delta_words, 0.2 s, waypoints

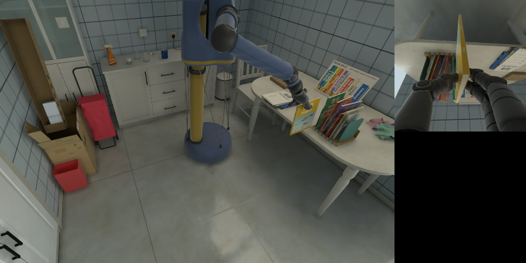R 713 745 1160, 59 74 33, -44 -5 90, 3, tips 0 -13 176, 15 13 178, -15 13 179. Base. Camera 1754, 1 64 77, 100 -1 0

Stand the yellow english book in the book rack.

R right 3 up 1 near 10 tipaway 1 cw 2 tipright 1 close 3t500520490i500483493m500482492 B500500500
